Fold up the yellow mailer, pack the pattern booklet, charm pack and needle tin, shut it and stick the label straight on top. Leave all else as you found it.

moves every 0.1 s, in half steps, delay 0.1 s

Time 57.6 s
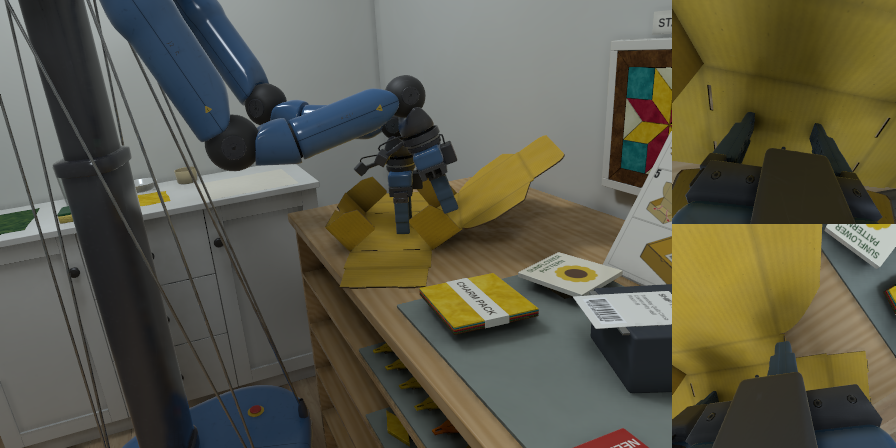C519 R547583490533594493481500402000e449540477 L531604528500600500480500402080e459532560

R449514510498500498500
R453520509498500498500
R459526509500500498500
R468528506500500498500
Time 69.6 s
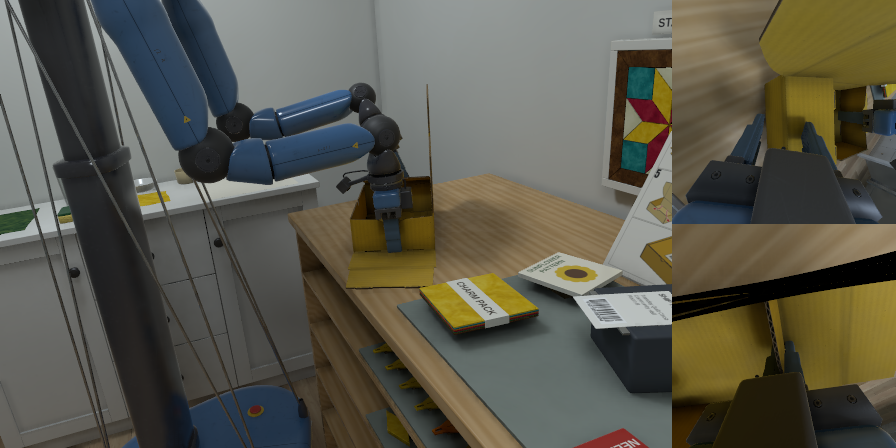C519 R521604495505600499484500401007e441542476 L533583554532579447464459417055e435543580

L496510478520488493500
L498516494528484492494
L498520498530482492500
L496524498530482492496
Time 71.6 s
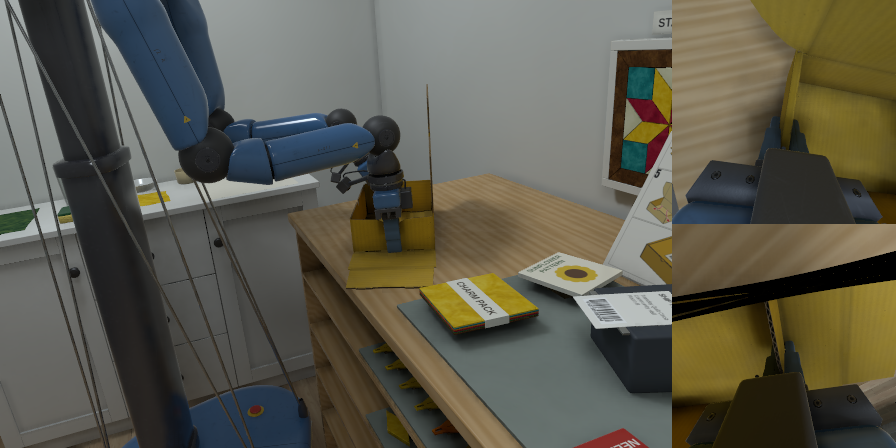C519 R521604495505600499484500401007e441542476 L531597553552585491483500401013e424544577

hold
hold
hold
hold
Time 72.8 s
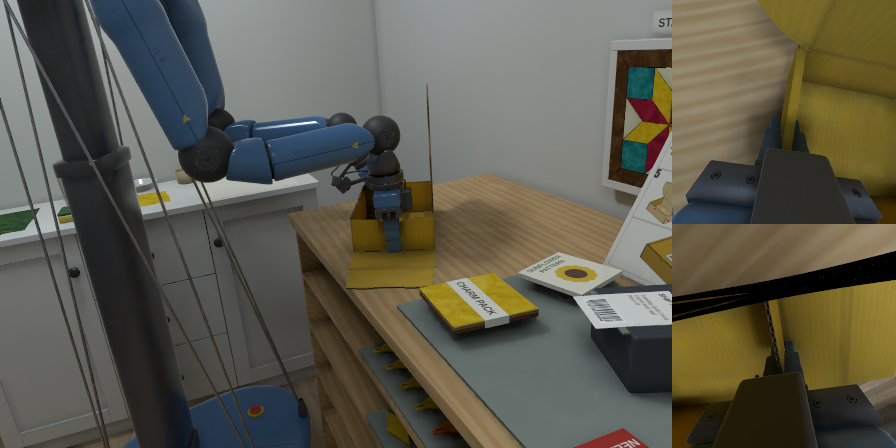C519 R521604495505600499483500401007e442542476 L531600553552585491483500401014e424544577

L506538498
hold
hold
L506538498500500498509
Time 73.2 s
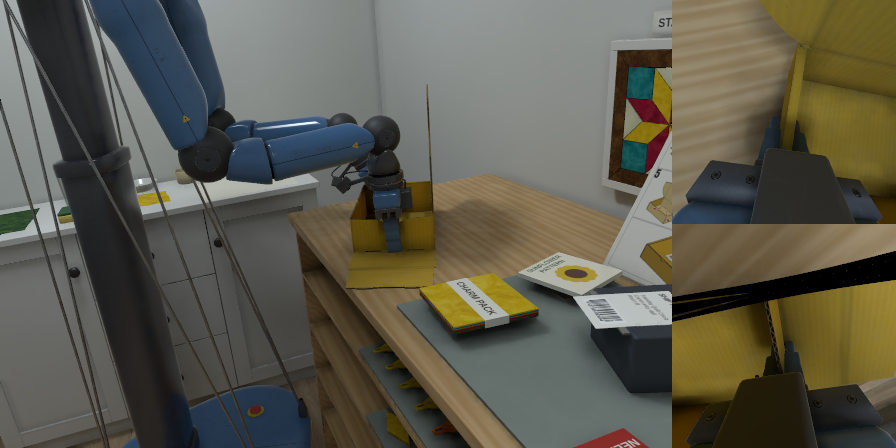C519 R521604495505600499483500401007e442542476 L531600553552585491483500401014e425544577

hold
hold
hold
L506538498
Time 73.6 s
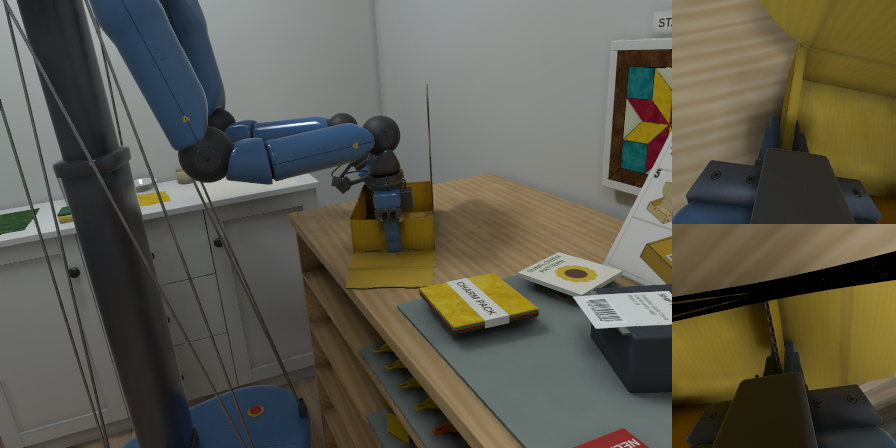C519 R521604495505600499483500401007e442542476 L531600553551585491483500401014e425544577

hold
hold
hold
hold
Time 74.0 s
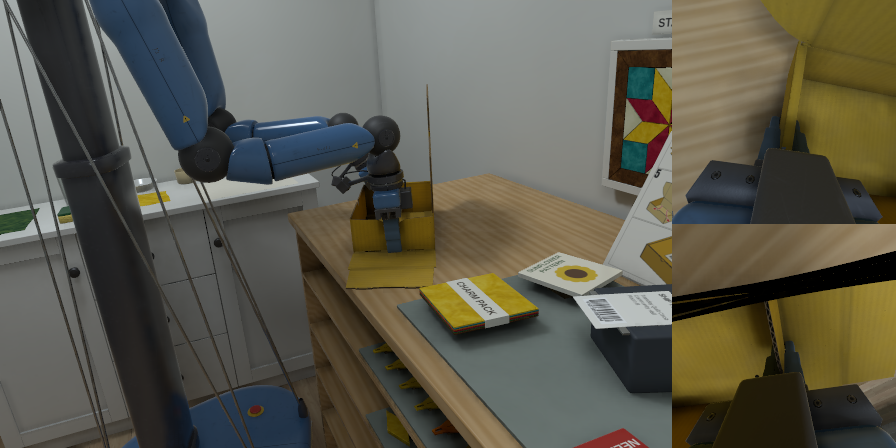C519 R521604495505600499483500401007e442542476 L531600553550586491483500401014e425544576

R498514500 L508528497500500496490
R498504498500502500518 L508522497
R498502498
L508520497
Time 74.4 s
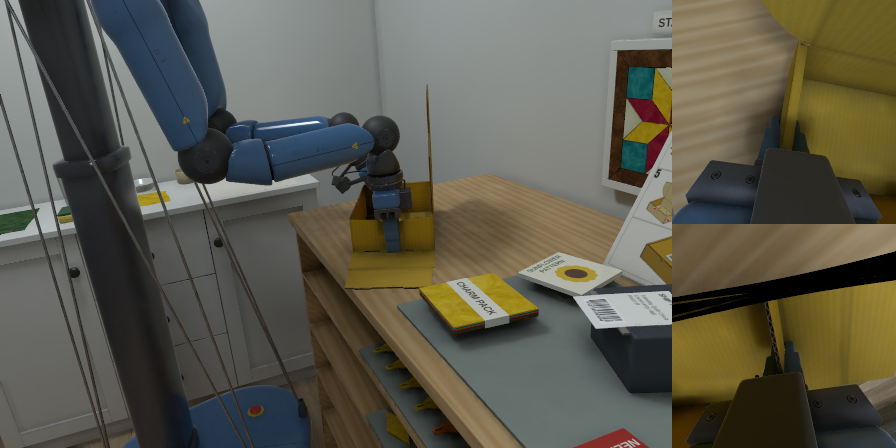C519 R521604494505600499482500402007e441542476 L531600553550586491482500402014e425544577

hold
hold
hold
R504494500
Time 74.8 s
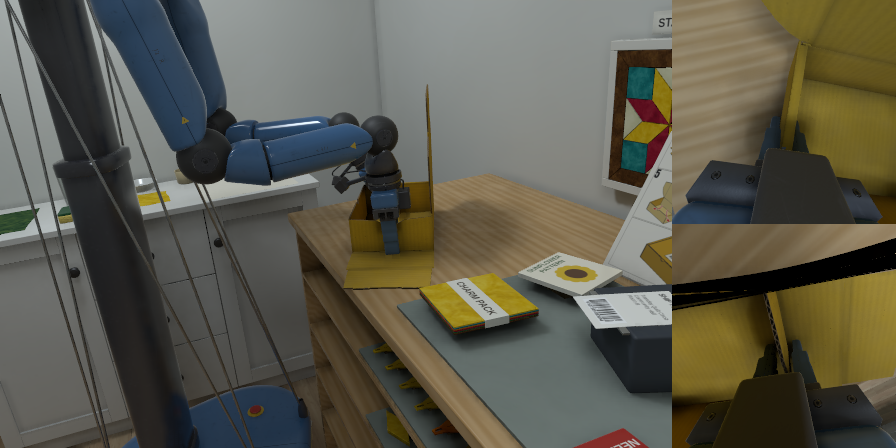C519 R520603494505600499483500402025e440542476 L531600553550586491482500402013e425544576

R504456500497498492500
R504416498497500484476
R501402488497500482500
R500412470495500484500
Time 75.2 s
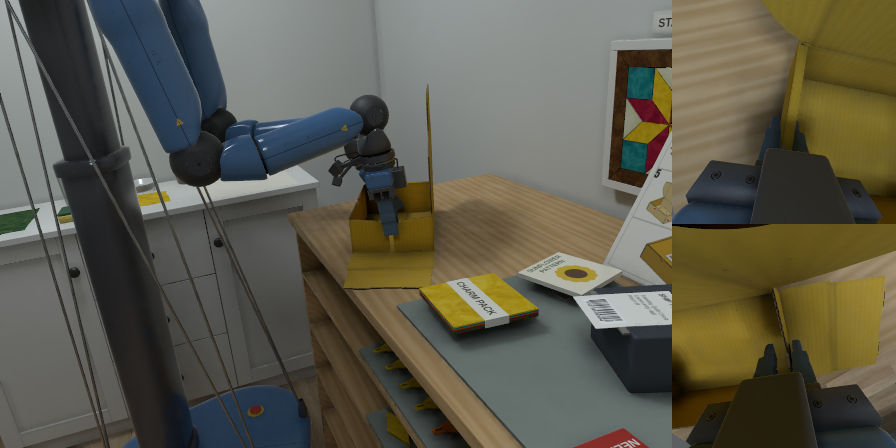C519 R520588493515599497483500401025e436543475 L531600553550586491482500402013e425544576

R493452436493500492500
R489494405494502502500
R486512391494502506500
R484518389494502506500
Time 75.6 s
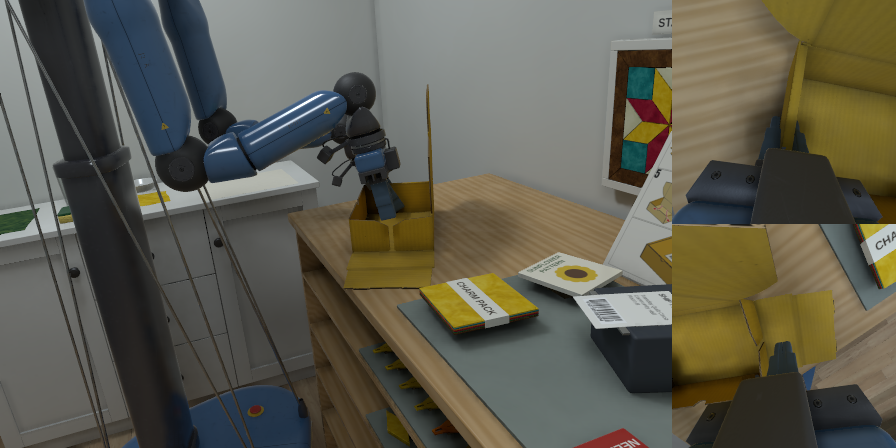C519 R517582475517598493483496402000e431544472 L531600553550586491482500402013e425544576

R487532397495502510500
R487548405495502516500
R490570420496500522500
R496582438496500524500
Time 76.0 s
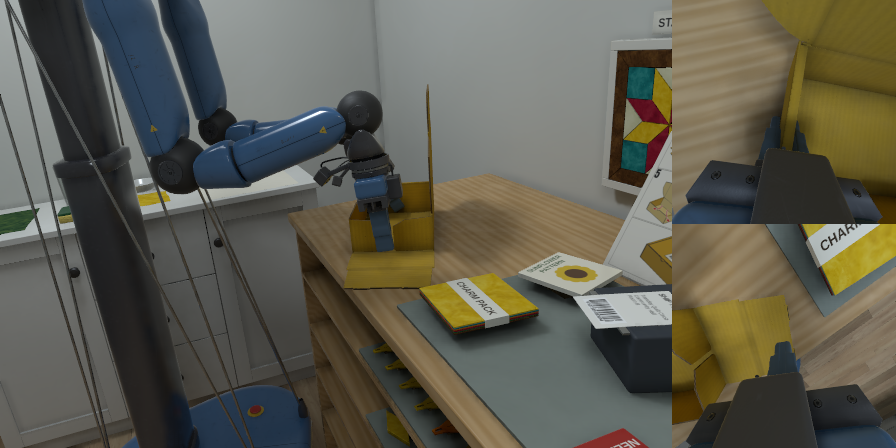C519 R514592455506599490483492402000e432544469 L531600553550586491482500402013e425544576

R498556466497500516500
hold
R502504498
hold
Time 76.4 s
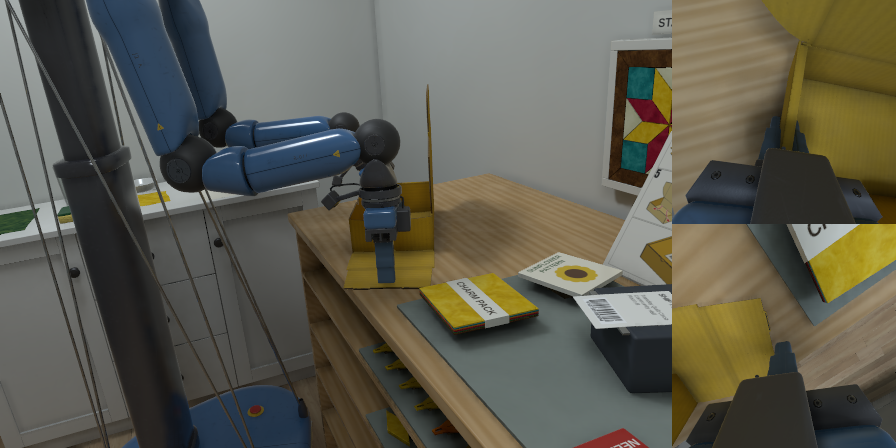C519 R513599451499599489483489402000e435543468 L531600553550586491482500402013e425544576

R504506500
R500518500502502502500
R498532498504504502500
R500530500
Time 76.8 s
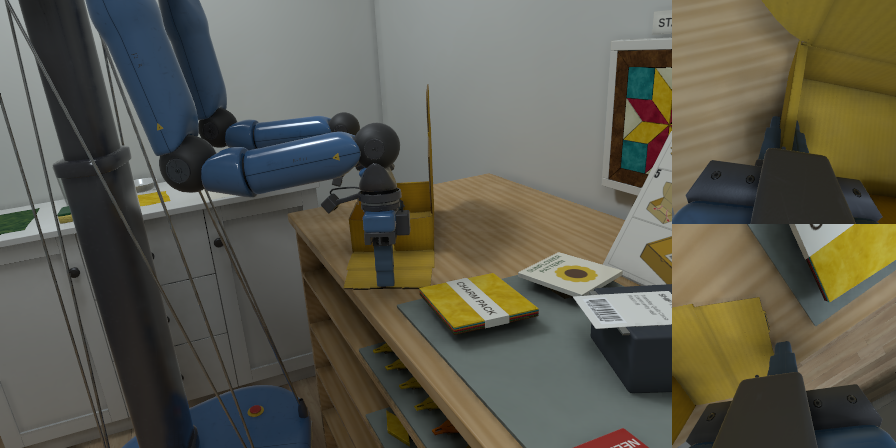C519 R512602450498600491482490402000e435543468 L531600553550586491482500402013e425544576

R502522502
R505512508
R505508512
R505508516
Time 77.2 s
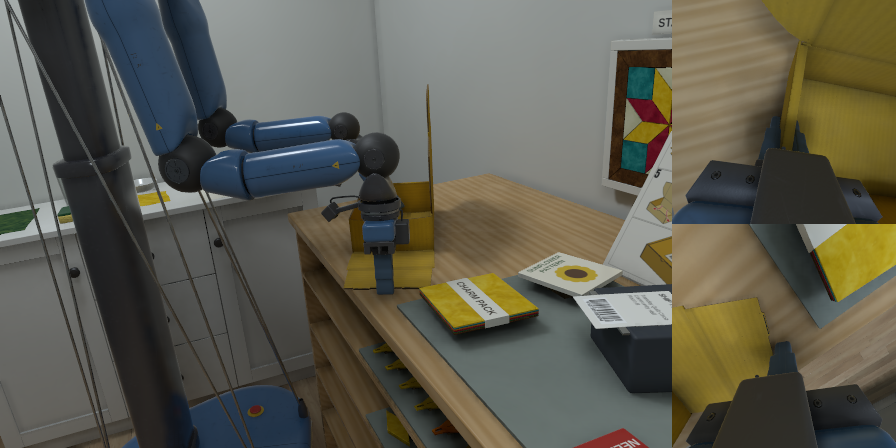C519 R512604451498600490482490402000e435543468 L531600553550586491482500402013e425544576

R505508518
R505500514508500499500
R505490510514500499500
R505476514524500496500
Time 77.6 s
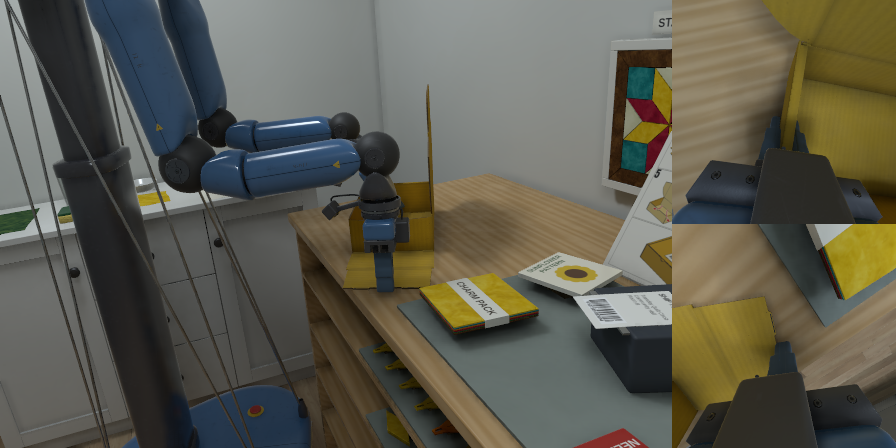C519 R512603453499600495481495402000e435543468 L531600553550586491482500402013e425544576

R505466520534500494500
R508462526538498493500
R508466531540498493500
R508480533540500493500
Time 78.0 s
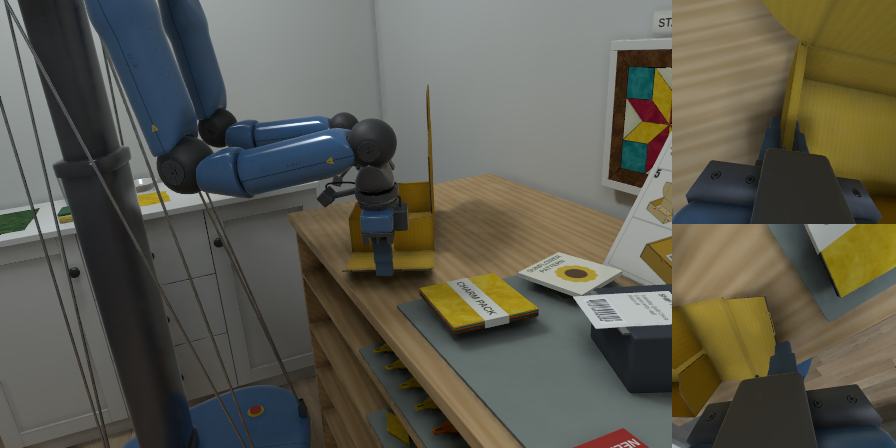C519 R513595456504598520482520404000e435543466 L531600553550586491482500402013e425544576

R509492535538498495500
R509496541536498495500
R511490543530500496500
R511492543518500497500
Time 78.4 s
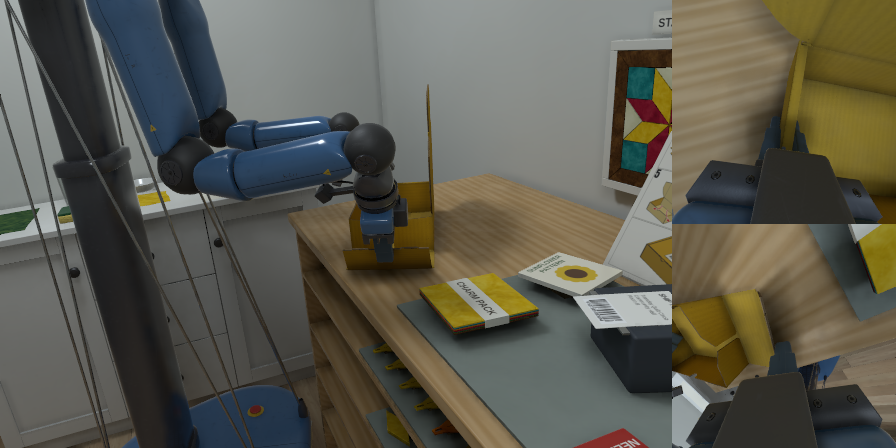C519 R514592463508590544483544412000e435543465 L531600553550586491482500402013e425544577

R511502537
R508520526496500502500
R505538516488500503500
R505544508478500506500
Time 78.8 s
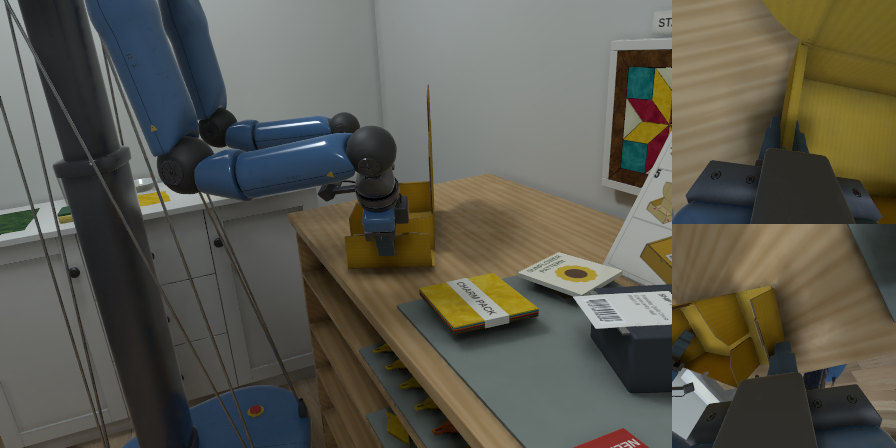C519 R515595469508591542483542411000e435543467 L531600553550586491482500402013e425544576

R504544502468500506500
R502542500464500507500
R502536500466500506500
R505522508478500504500
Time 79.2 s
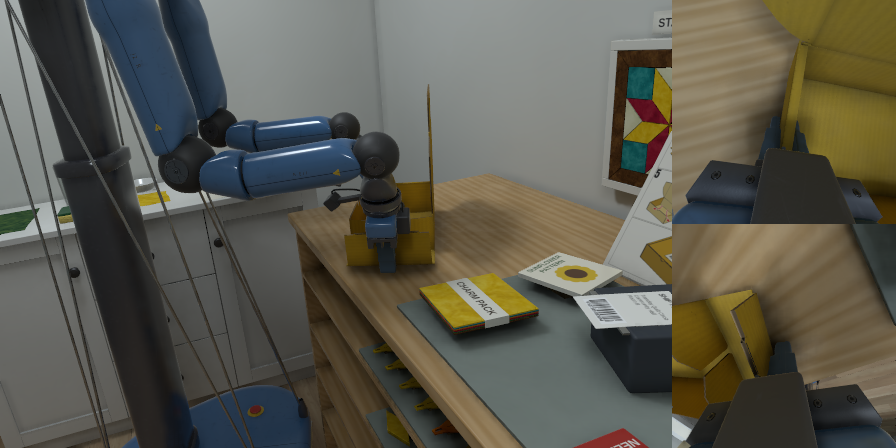C519 R515604469503598518482519403000e435543469 L531600553550586491482500402013e425544576

R507506518494500500500
R507496520512500497500
R507484520526498494516
R507478518529498490500
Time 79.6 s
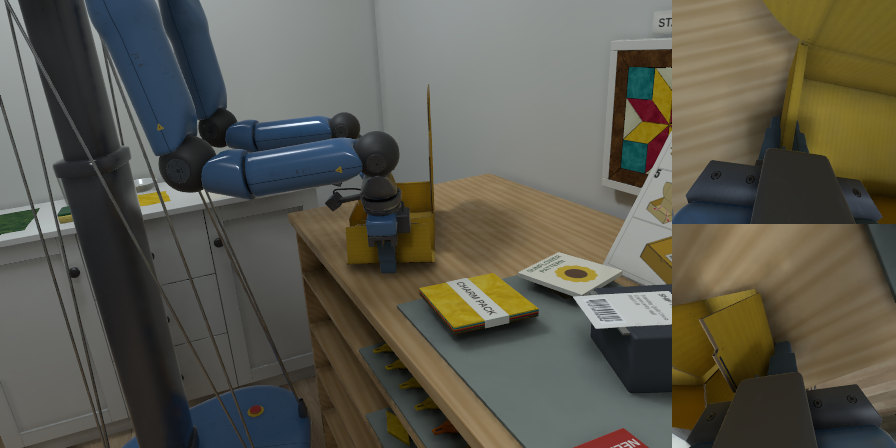C519 R516602472505597524482525405000e434543469 L531600553550586491482500402013e425544576

R507476518527498488500
R507476518523498484500
R505484520517498483500
R505494514
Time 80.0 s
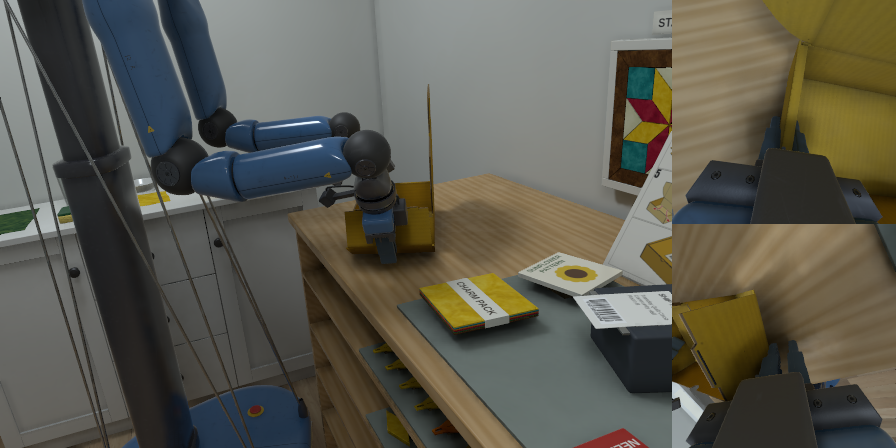C519 R516597474515590540486542410015e431544468 L531600553550586491482500402013e425544576

R505500508502500494500
hold
hold
R507494510503498490534
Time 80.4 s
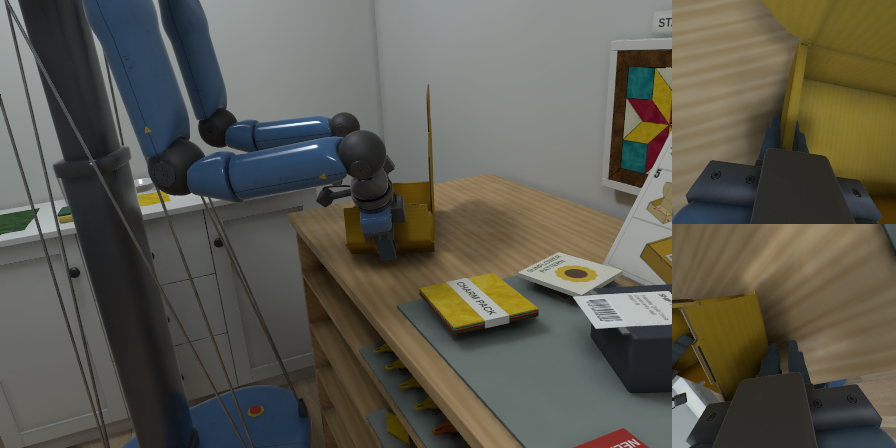C519 R517596474516590541487543411015e430544468 L531600553550586491482500402013e425544576

R509486515505498480540
R511482517500498474540
R514482521496500472538
R512476531494500470500
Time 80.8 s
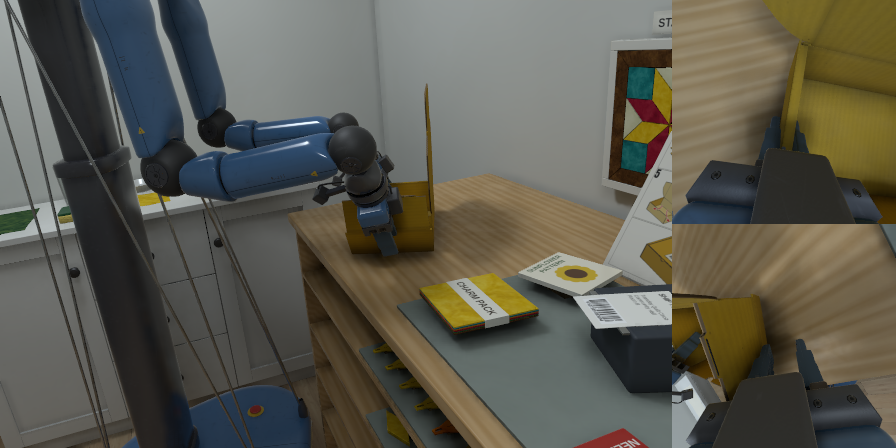C519 R518591477527586543493546412048e425544470 L531600552551586491481500402013e425544577

R513468537494498468500
R517464543494500468500
R515470547494500474495
R514486551497500480500
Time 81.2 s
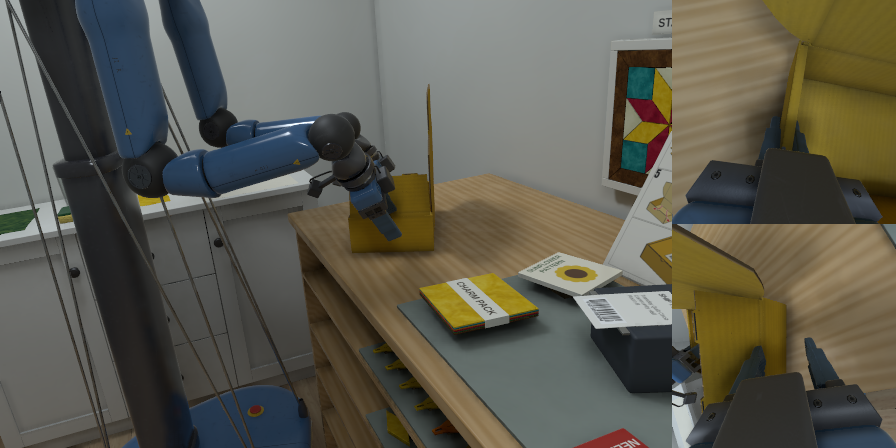C519 R521584486544581538502542409056e416545471 L532600553550586489481499402013e425544577

R516496555499500486490
R512502557496502494500
R509504539488506497494
R504510522478510500500
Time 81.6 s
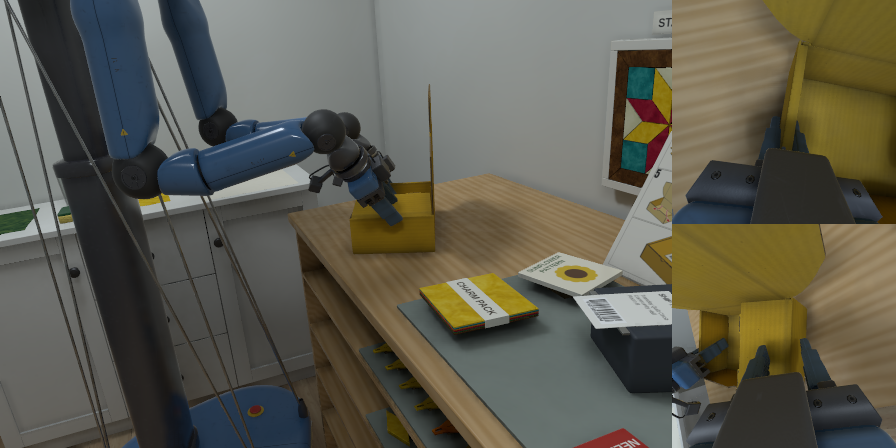C519 R522583496551580533503536407041e414544470 L532600553550586491482500402013e425544576

R498516506472516504494
R498520498468520502500
R496526496468520502496
R496532494470518504500
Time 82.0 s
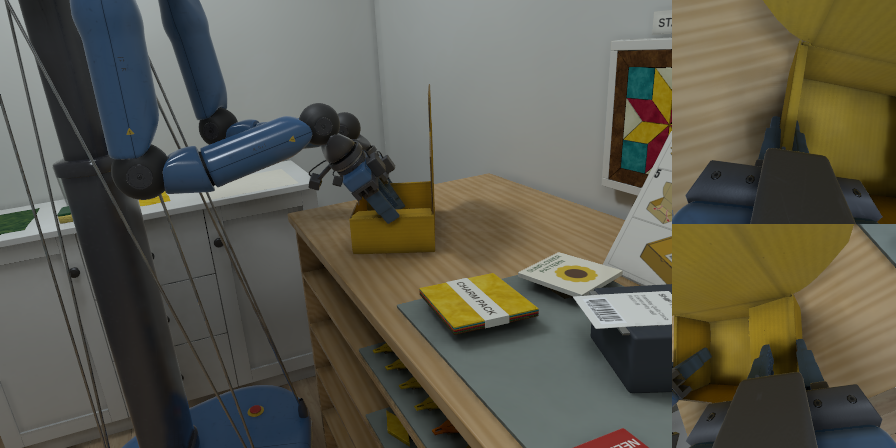C519 R522585496554584510492517402034e414544469 L532600553550586491482500402013e425544576

R495538492474516504500
R497542490482510503500
R499546490490506505496
R501552490
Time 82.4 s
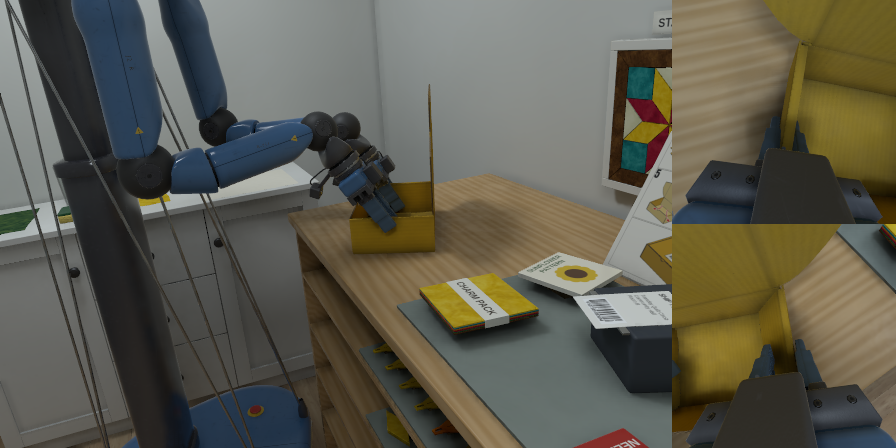C519 R520593495552585490482500402029e417544469 L532600553550586491482500402013e426544576

R504546494
R505526490
R505512482498500502471
hold
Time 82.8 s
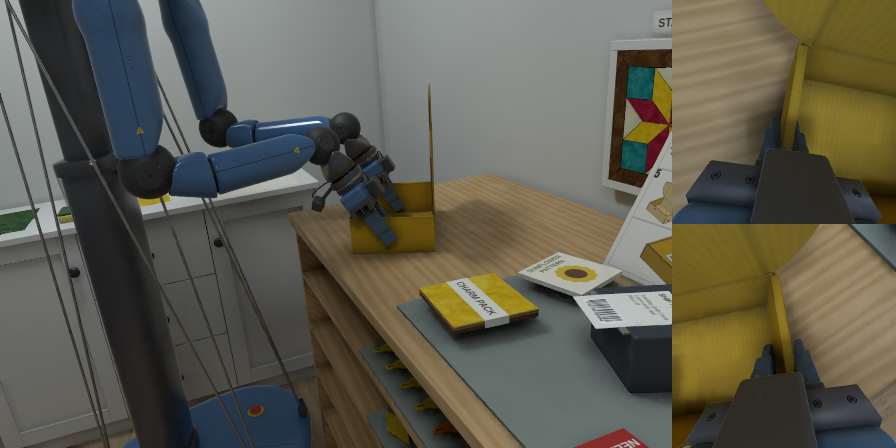C519 R521597495553585492482502402025e416544469 L532600552550586491482500402013e426544576

hold
hold
hold
R503506492
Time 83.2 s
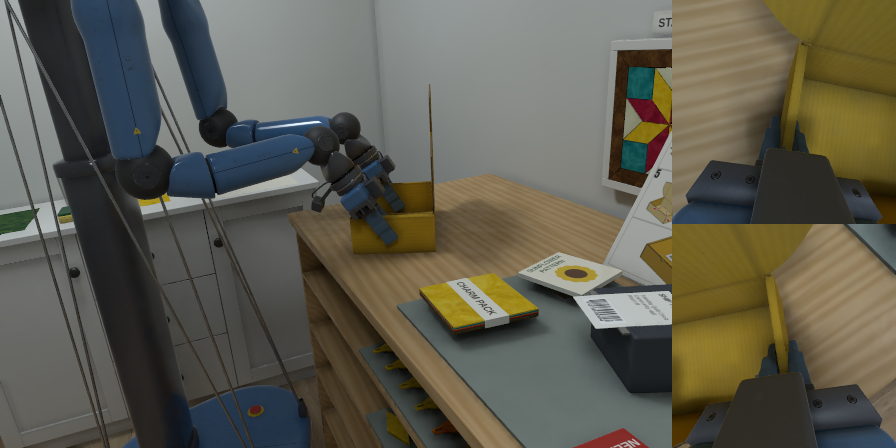C519 R521597494553584492482502402016e416544469 L532600553550586491482500402013e426544576

R503504492
hold
hold
hold
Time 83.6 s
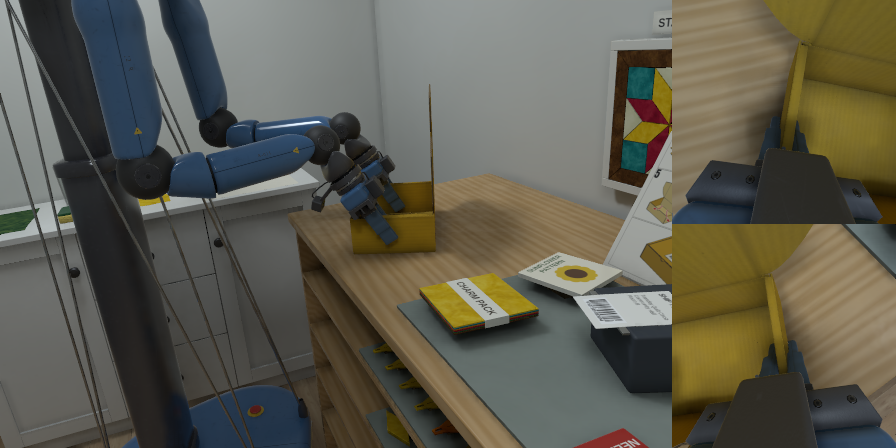C519 R521597494553585491482501402014e416544469 L532600553550586491483500402013e425544576

R504512494498502502507
R504522496
R504534494
R504544494
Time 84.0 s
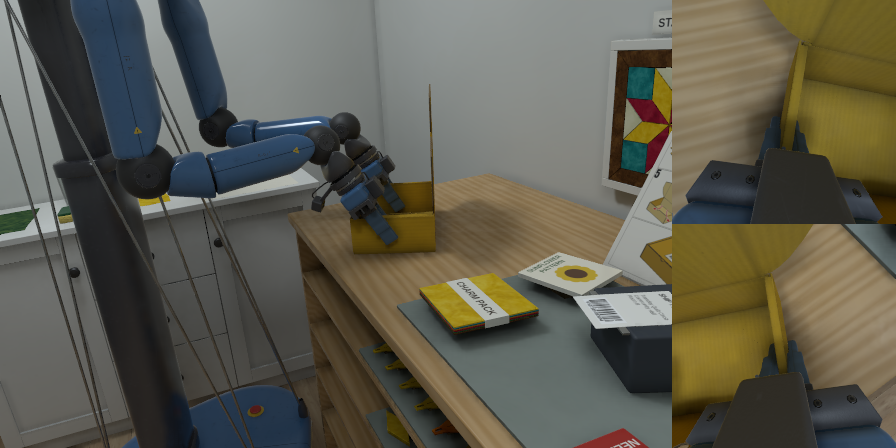C519 R521598493553584491482501402014e416544469 L532600552550586491482500402013e426544576

R504544496
R504542496
R506540494
R506538494
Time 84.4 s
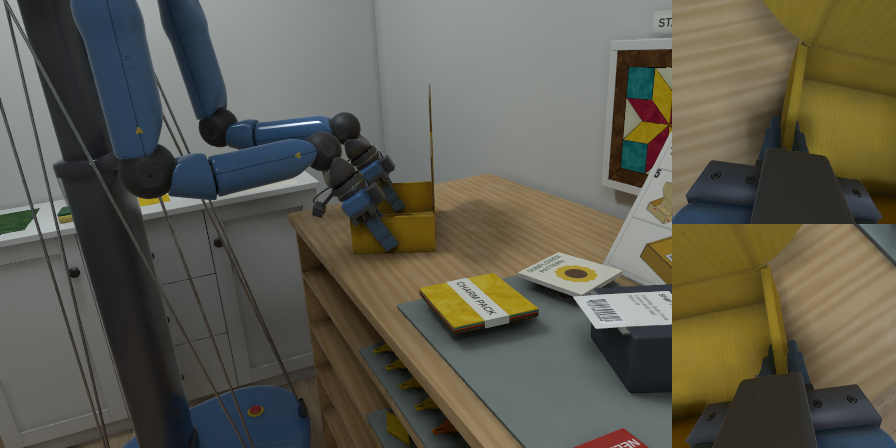C519 R520600493551585491482500402014e417544470 L532600552550586492483500402013e426544576

hold
hold
hold
R506538494498500498509
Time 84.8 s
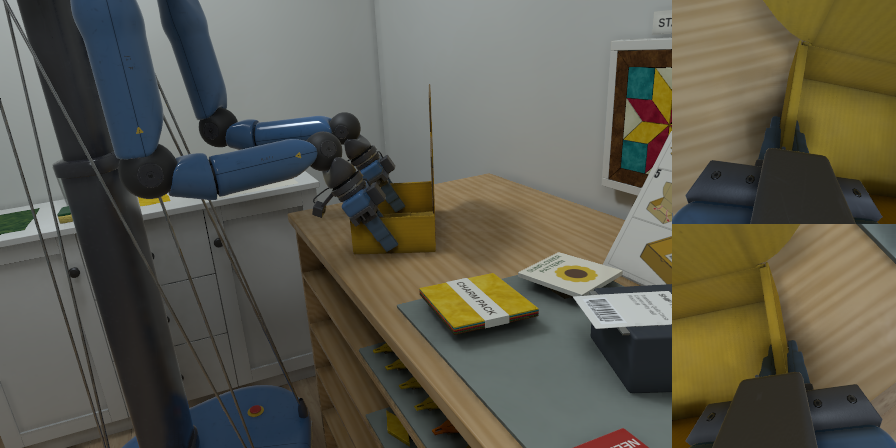C519 R520601494551586491481500402014e418544470 L532600552550586491483500402013e426544576

hold
hold
hold
R508536493
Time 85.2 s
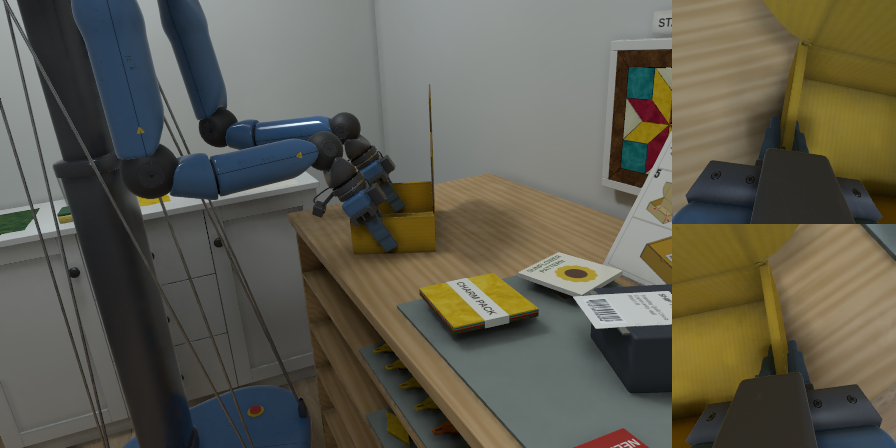C519 R520601494550586491482500402014e418545470 L532600552550586491483500402013e426544576

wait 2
L504510498498500494500
L506500496498500494517
L506498494
hold
L508498493
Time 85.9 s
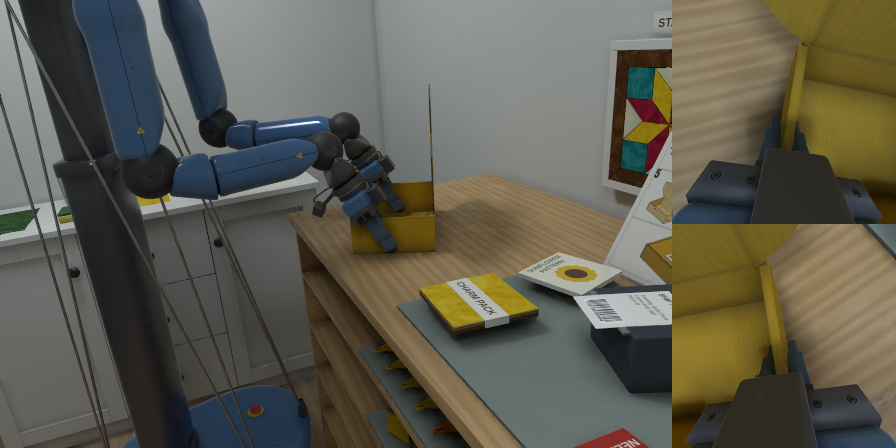C519 R520601494550586491482500402014e418545470 L531600553550586492483500401013e425544576

hold
hold
L508498501
L508460501
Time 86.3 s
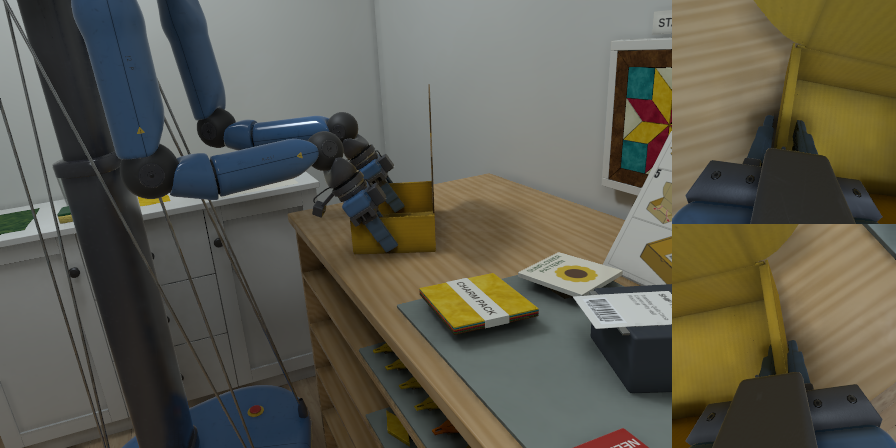C519 R520601494549586491482500402014e418545470 L531599552552585491483500402030e424544577

L508418501500502500470
L513404507496504502500
L519414519490506503500
L533442538482512505500
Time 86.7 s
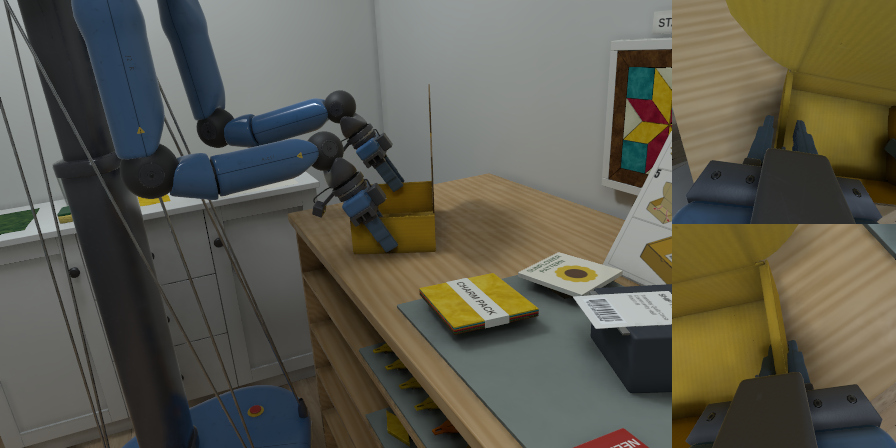C519 R520601494549586491482500402014e418545470 L532582553552585487480497402018e426544577

L542468551474516508500
L546476559470518506500
L548478555468520506500
L555476540468520506500
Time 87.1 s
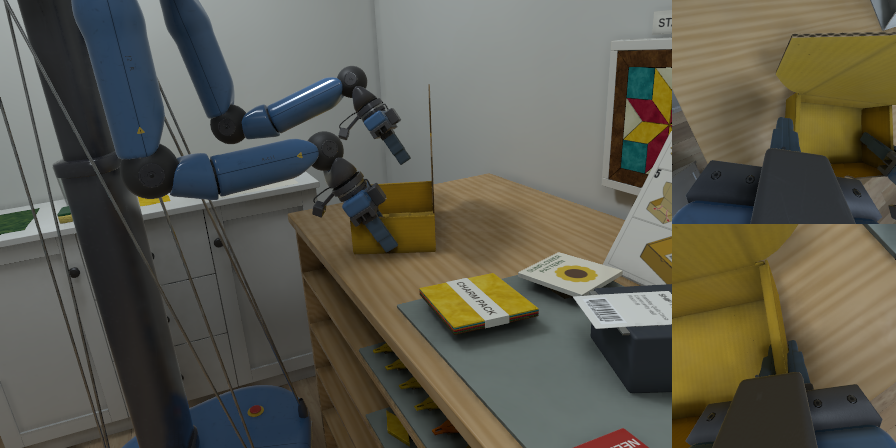C519 R520601494549586491482500402014e418545470 L540573564546582465469477408000e438542581

L564476522470518506500
L574474503470518506500
L576476491472518506500
L548486493484510503500
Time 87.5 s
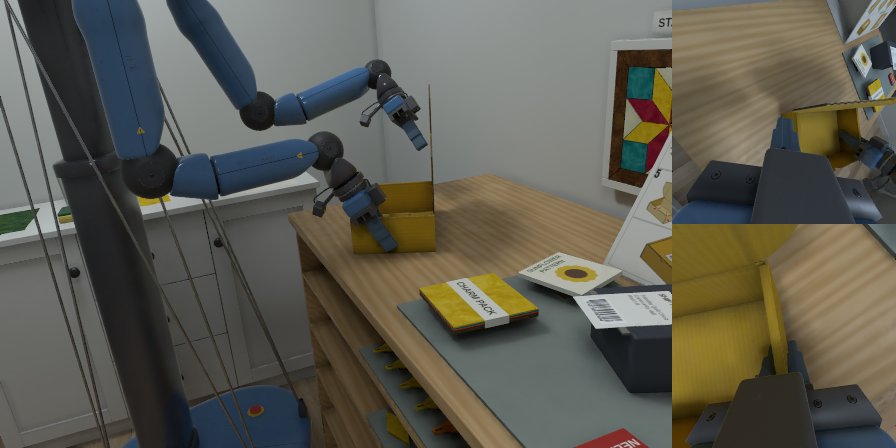C519 R520601494549587491482500402014e418545470 L553566568535572440457455421000e459534587

L520498497
hold
hold
hold
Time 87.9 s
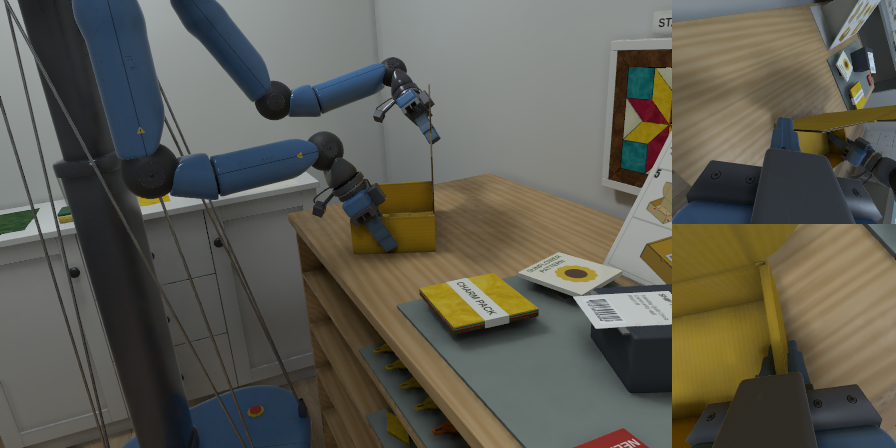C519 R520601494549587491482500402014e418545470 L557565567533569436455452425000e461533588

hold
L508506499
L510508499
hold
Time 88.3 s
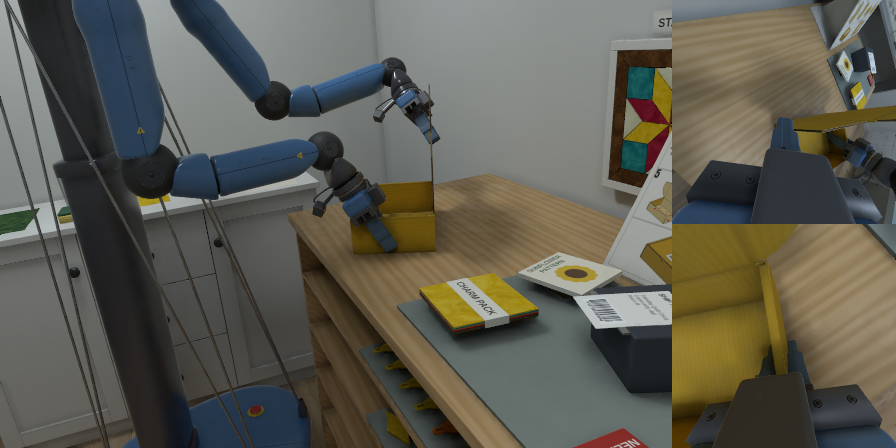C519 R520601494549587491482500402014e418545470 L557565567533569436456452425000e461533588

hold
R508528493498502494490 L504504494
R508520493 L501504486
L499506482
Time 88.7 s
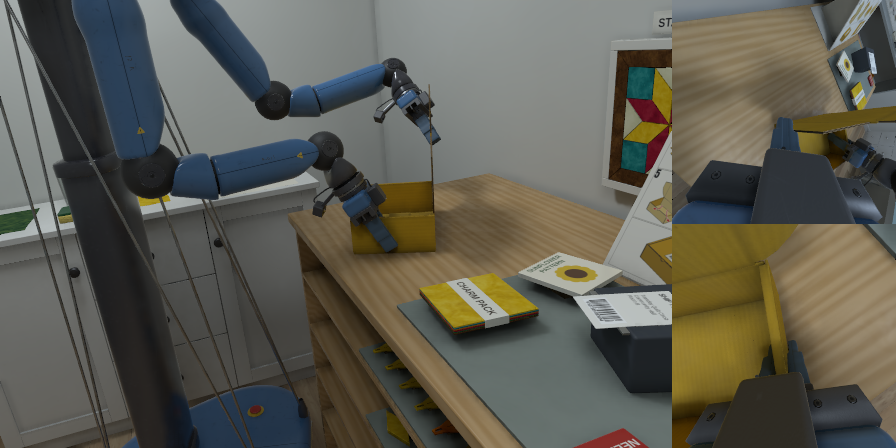C519 R520601494549587491482500402014e418545470 L557565567533569436456452424000e460533587

L495504484
L485502491
L477502494
L470504494
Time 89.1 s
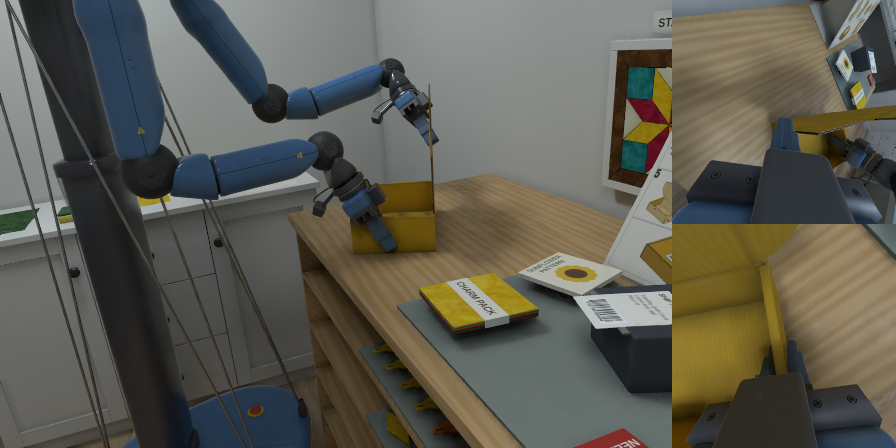C519 R520601494549586491482500402013e417545470 L554565565534570437456452424000e456535586

R508520495 L465504490
L459506483
L456508473
L461512455
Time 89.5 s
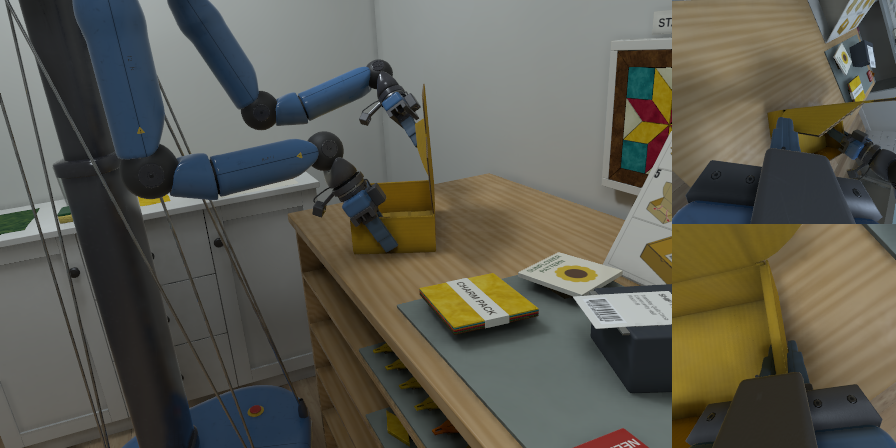C519 R520601493549586491482500402013e417545470 L545566563534570437456452424000e447539584

L472516438
L489520427
L508522421
L529520424
